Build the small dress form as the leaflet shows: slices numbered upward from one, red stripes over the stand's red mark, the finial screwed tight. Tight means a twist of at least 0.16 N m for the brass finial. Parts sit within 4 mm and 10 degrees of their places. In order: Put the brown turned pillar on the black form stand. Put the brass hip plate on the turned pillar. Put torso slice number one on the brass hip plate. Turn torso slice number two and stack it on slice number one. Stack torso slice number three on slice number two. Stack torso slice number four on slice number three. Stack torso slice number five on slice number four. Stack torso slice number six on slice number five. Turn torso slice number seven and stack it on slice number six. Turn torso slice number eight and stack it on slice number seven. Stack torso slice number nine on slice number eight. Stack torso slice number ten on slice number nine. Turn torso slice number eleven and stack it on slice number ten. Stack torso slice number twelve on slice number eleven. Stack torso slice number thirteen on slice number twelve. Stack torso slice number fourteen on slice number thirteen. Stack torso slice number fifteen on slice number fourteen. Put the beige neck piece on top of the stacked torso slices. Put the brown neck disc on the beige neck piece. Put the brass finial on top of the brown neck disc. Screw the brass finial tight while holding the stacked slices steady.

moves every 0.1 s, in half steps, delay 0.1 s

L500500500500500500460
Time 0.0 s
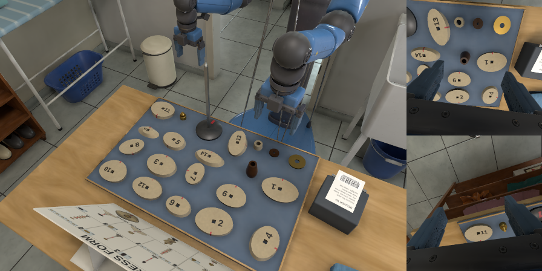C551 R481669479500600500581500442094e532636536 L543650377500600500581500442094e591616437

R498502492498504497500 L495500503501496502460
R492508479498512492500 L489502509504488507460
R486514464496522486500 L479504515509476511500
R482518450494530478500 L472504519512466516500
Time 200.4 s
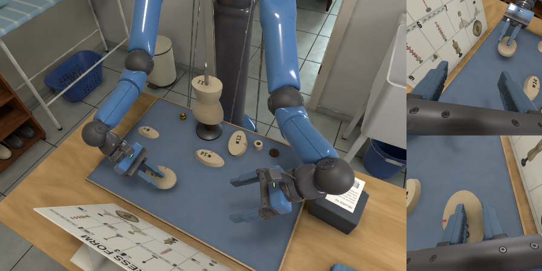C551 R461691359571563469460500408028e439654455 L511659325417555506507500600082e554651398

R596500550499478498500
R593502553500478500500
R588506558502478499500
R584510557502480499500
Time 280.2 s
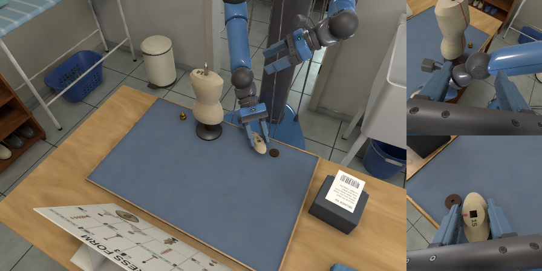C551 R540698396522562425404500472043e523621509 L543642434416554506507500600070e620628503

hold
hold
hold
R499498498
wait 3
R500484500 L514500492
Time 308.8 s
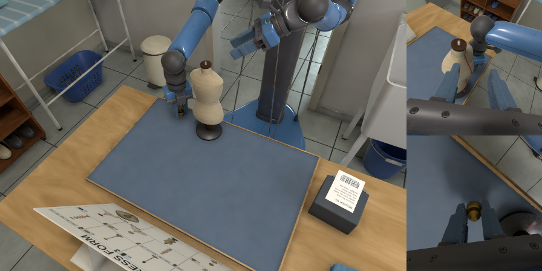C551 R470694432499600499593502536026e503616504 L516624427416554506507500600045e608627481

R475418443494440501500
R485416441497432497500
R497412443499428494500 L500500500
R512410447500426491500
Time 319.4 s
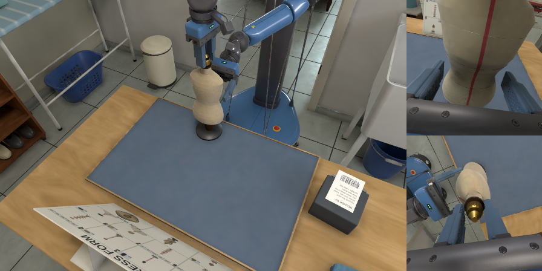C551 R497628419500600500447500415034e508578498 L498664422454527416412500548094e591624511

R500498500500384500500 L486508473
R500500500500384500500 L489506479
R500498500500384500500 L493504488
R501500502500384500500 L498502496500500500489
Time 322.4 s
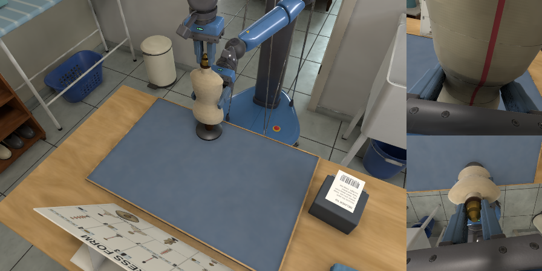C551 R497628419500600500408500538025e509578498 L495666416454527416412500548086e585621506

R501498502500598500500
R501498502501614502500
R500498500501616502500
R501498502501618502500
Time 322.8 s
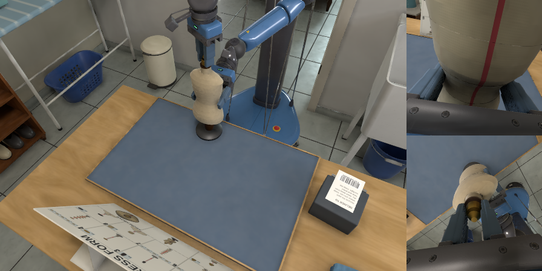C551 R497628419500600500453500588025e509578498 L495666416454527416412500548086e585621506

R501498502500618500500
R501498502500616500500
R501500502503616501500
R501500502502616499500
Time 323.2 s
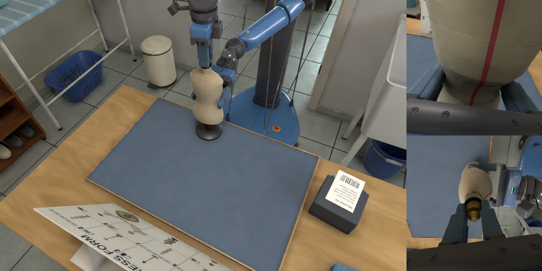C551 R497628419500600500539500592025e509578498 L495666416454527416412500548086e585621506

R501500502500618500500
R501500502500618500500
R501500502502616499500
R501500502502616499500
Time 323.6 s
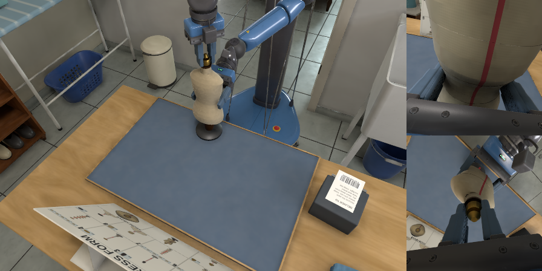C551 R497628419500600500596500527025e509578497 L495666416454527416412500548086e585621506

R501500502500616500500
R501500502500616500500
R501500502502618499500
R501500502502618499500
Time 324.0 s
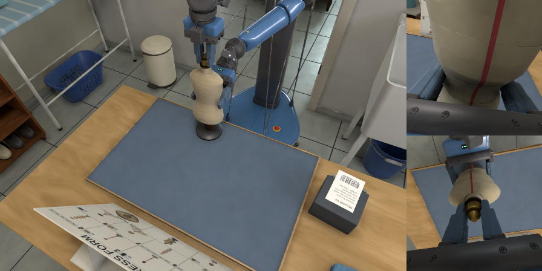C551 R497628419501600500582500443025e508578497 L495666416454527416412500548086e585621506

R501500502500616500500
R501500502500616500500
R501500502500616500500
R501500502500616500500
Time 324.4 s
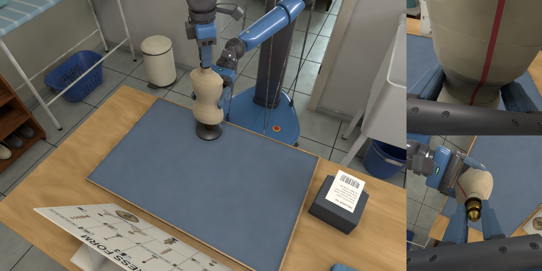C551 R496628419501600500508500400025e508578498 L495666416454527416412500548086e585621506

R503500501502616499500
R503500501502618499500
R501500502500618500500
R501500502500618500500
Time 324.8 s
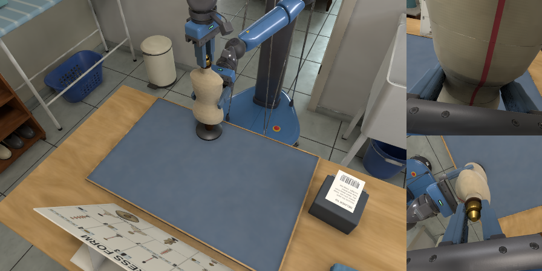C551 R497628419500600499428500431025e508578498 L495666416454527416412500548086e585621506

R501500502502610499510
R501500502502572499508
R501500502500530500500
hold
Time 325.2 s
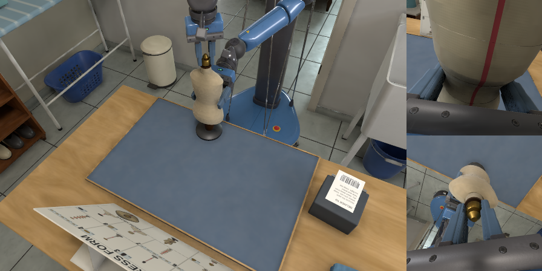C551 R497628419500600500401500489025e508579498 L495666416454527416412500548086e585621506

R500498500
hold
hold
hold
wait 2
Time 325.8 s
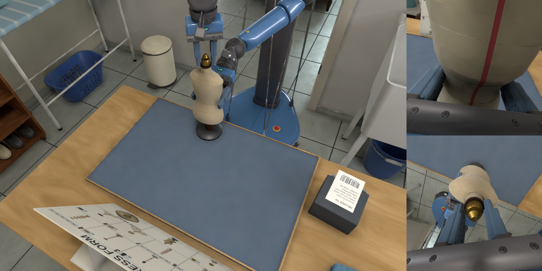C551 R497628419500600500400500490033e509579498 L495666416454527416412500548086e585621506

hold
R502500499
hold
R500500500
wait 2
R500500500500452500500
R500500500500402500500
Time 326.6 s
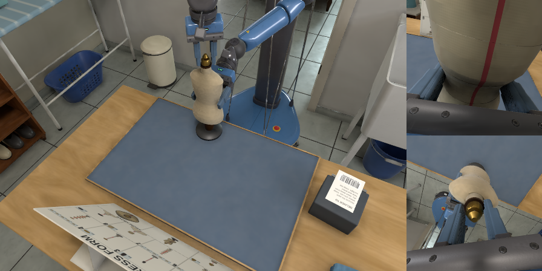C551 R497628419500600500400500490033e509579498 L495666416454527416412500548086e585621506

R500500500500386500500
R500500500500384500500
R500498500500384500500
R500498500500382500500
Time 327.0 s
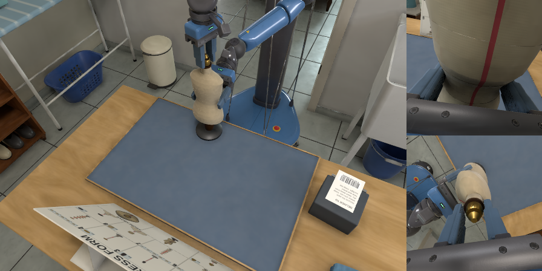C551 R497628419500600500438500422033e508578498 L495666416454527416412500548086e585621506

R500500500500382500500
R500500500499384498500
R501498502499384498500
R501498502500384500500
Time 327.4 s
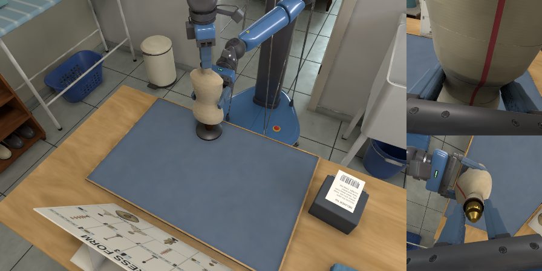C551 R497628419501600500521500402033e508578497 L495666416454527416412500548086e585621506

R500500500500384500500
R500500500500384500500
R500500500500384500500
R503500501500382500500
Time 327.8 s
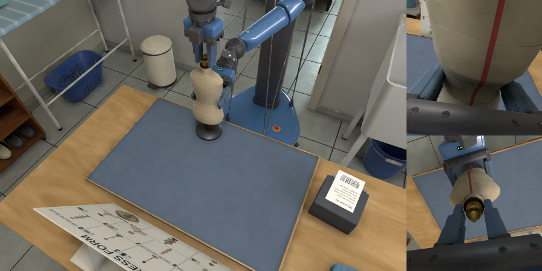C551 R497628419501600500589499455033e508577497 L495666416454527416412500548086e585621506

R501498502500382500500
R500498500500384500500
R500500500500384500500
R500500500500384500500
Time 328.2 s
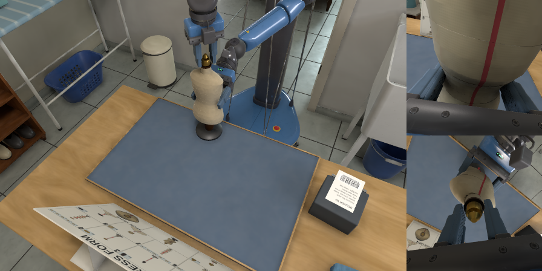C551 R497628419500600501591499541033e508577497 L495666416454527416412500548086e585621506

R500498500500384500500
R500498500499384498500
R500500500499384498500
R501500502500384500500
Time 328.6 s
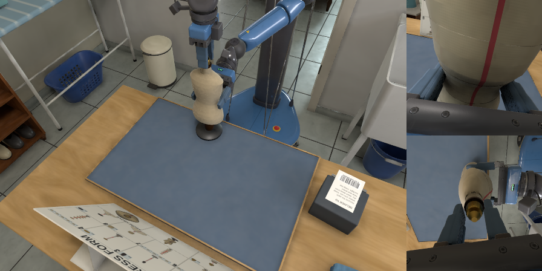C551 R497628419500600501527499596033e509577497 L495666416454527416412500548086e585621506

R501500502498384501500
R500500500500382500500
R500500500500382500500
R500498500499390498486
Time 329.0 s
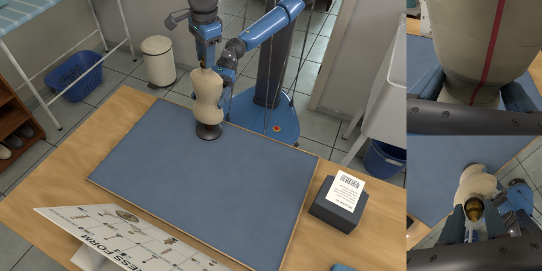C551 R497628419499600501442499582033e509578497 L495666416454527416412500548086e585621506

R501500502500428500500
R500500500500470500500
R500500500
hold
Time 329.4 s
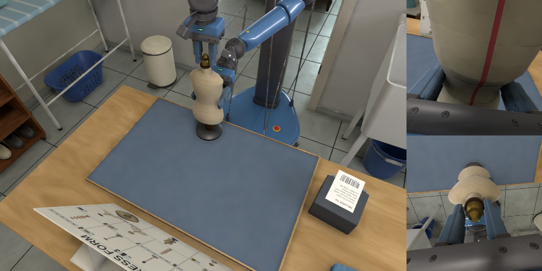C551 R497628419500600500408500539032e509578497 L495666416454527416412500548086e585621506

hold
hold
R500498500500500500491
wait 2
R500498500500548500500
R500498500500598500500
R500498500500616500500
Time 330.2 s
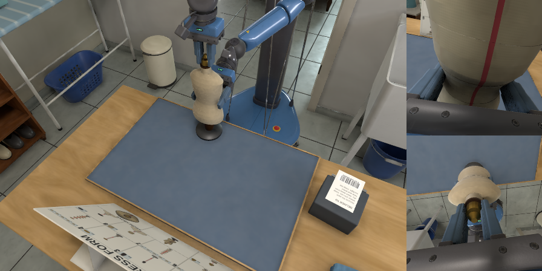C551 R497628419500600500414500552025e509578497 L495666416454527416412500548086e585621506

R500498500501616502500
R500498500501616502500
R500498500500618500500
R500498500501616502500
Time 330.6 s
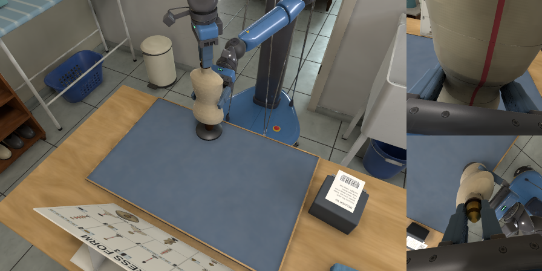C551 R497628419500600500485500599025e509578497 L495666416454527416412500548086e585621506

R500498500501616502500
R500498500500616500500
R500498500500616500500
R500498500500618500500
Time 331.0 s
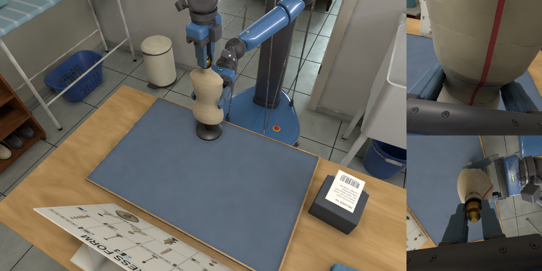C551 R497629419500600500567500574025e508578497 L495666416454527416412500548086e585621506

R500498500500618500500
R500498500502616499500
R500498500500616500500
R503498501500618500500
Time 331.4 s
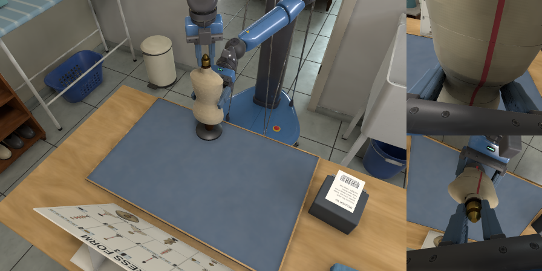C551 R497629419500600501600500495025e508577497 L495666416454527416412500548086e585621506

R502498499500616500500
R500498500500616500500
R501500502500616500500
R500500500500618500500
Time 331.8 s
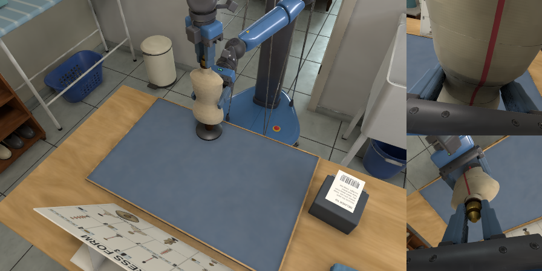C551 R497629419501600500559500419025e508578497 L495666416454527416412500548086e585621506

R500500500500616500500
R500500500500616500500
R502500499500616500500
R502500499500618500500
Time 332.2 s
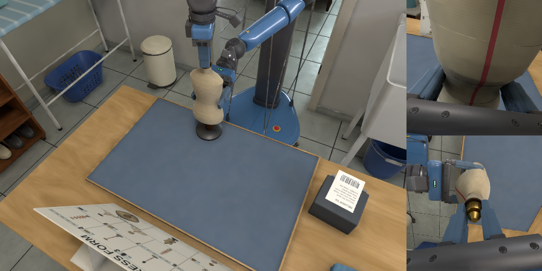C551 R497629419501600500475500403025e508578498 L495666416454527416412500548086e585621506

R500500500500618500500
R500500500500616500500
R500500500500608500510
R502500499500572500508
